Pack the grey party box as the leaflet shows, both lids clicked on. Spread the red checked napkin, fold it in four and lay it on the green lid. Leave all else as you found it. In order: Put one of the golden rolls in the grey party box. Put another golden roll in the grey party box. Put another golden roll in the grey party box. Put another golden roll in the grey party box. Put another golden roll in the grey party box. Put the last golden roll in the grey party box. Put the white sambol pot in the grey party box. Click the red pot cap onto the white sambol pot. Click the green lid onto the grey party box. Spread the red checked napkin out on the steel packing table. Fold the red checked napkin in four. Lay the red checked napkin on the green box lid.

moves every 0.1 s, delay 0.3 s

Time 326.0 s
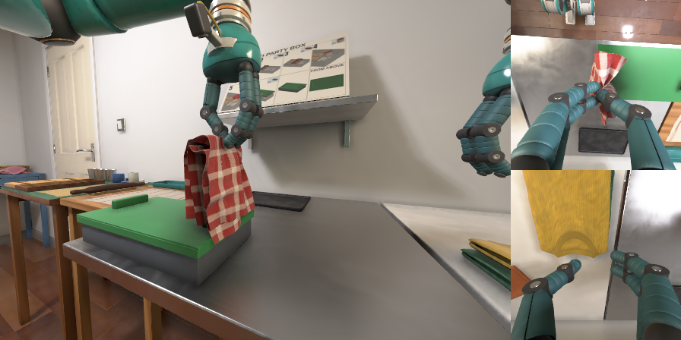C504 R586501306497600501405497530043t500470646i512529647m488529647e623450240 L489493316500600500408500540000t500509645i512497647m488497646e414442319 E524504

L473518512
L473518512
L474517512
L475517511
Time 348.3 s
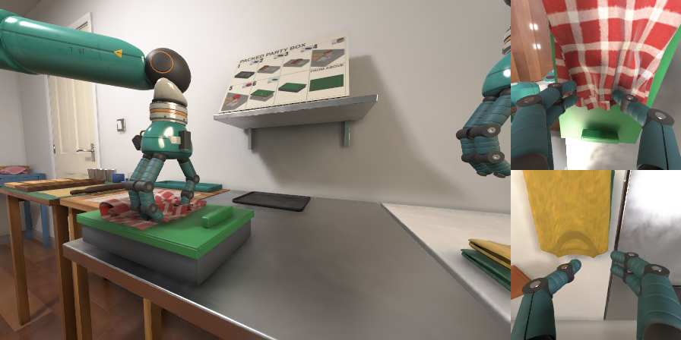C504 R586501306497600501405497530043t500470646i512529647m488529647e623450240 L461521325500600498537502593049t500532644i512466646m488467646e390455306 E524504

L499483501
L498479501
L494479504t500510501i500492501m500491501
L488482508t500515501i500487501m500485501
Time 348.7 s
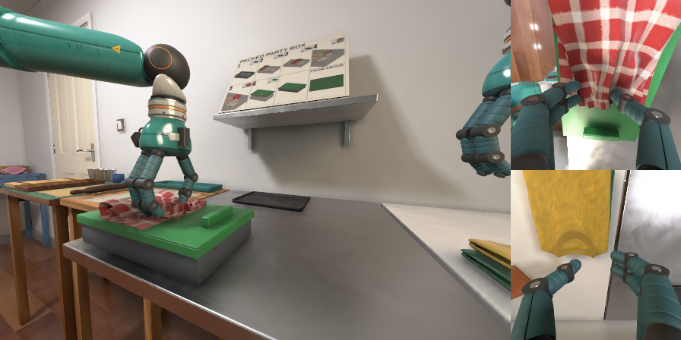C504 R586501306497600501405497530043t500470646i512529647m488529647e623450240 L461519325500600498537502593042t500529645i512470646m488471646e389455306 E524504

L480489512500501500500
L475495516500502500500m500492500
L473500518500502500500
L473503518
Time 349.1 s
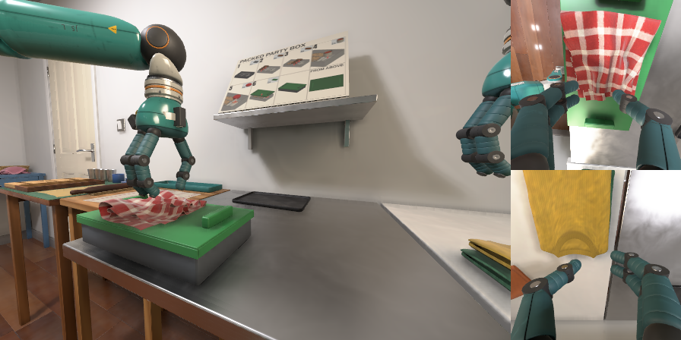C504 R586501306497600501405497530043t500470646i512529647m488529647e623450240 L458511327500600498537502593054t500536645i512465647m488465647e388452303 E524504

L479507513500501500500
L485512509
L490514505
L493514503
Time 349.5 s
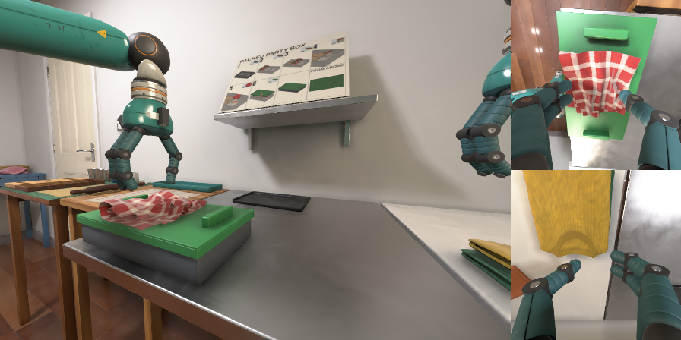C504 R586501306497600501405497530043t500470646i512529647m488529647e623450240 L447510334500600498539502592069t500544646i512458647m488457647e383451297 E524504

L495514502
L495514502
L495512502
L496510502
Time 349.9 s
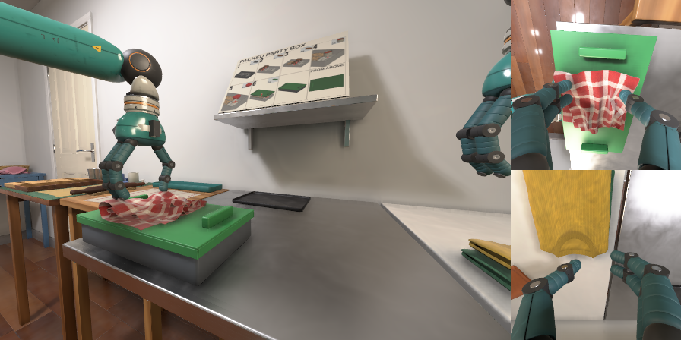C504 R586501306497600501405497530043t500470646i512529647m488529647e623450240 L442515336500600498540502592069t500544646i512458647m488457647e381451294 E524504

hold
hold
L500492500
L500481500t500501500
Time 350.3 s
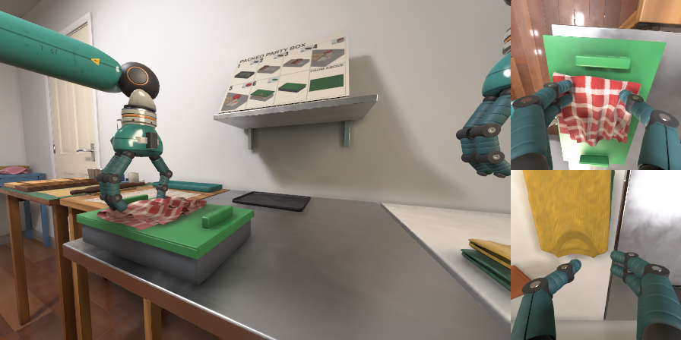C504 R586501306497600501405497530043t500470646i512529647m488529647e623450240 L440520337500600498540502592069t500544646i512458647m488457647e381451294 E524504

L505467498
L511458496
L519456492
L524461490
